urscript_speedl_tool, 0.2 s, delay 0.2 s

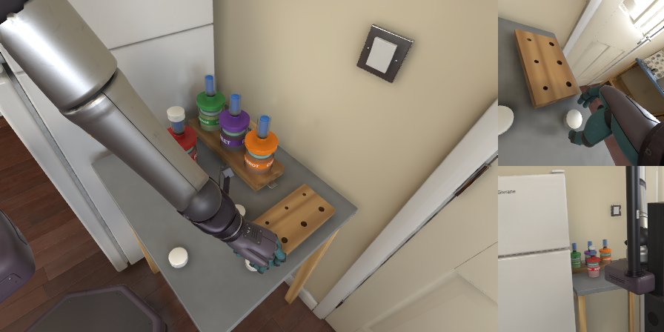R 57 592 264, 0 100 0, 99 0 -17, 57, tips 15 11 124, 24 83 125, 6 83 125, -10 40 66, -21 39 59. Camera 630, 5 74 67, 100 -7 0

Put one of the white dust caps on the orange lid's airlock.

speedl(in_tool([0.000, 0.000, 0.014, 0.00, 0.00, 0.00]), a=5)
rq_move(141)
set_thumb([0.000, 0.013, 0.000])
set_index([0.000, -0.016, 0.000])
set_middle([0.000, -0.016, 0.000])
set_ring([0.000, 0.000, 0.000])
set_little([0.000, 0.000, 0.000])
